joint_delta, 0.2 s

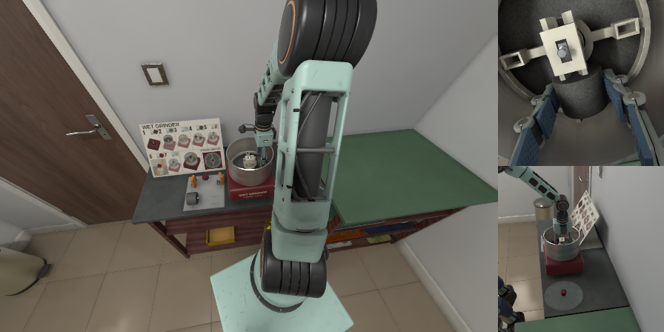R joints 30 25 10 110 -7 45 -90, 450 -167 160, -1 -1 -100, 96 -27 -1, 56. Torso joints 378. Base. Camera -8 103 713, 61 -28 -75, -41 -91 0

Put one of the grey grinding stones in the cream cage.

R500501500500500499500513 B500500500
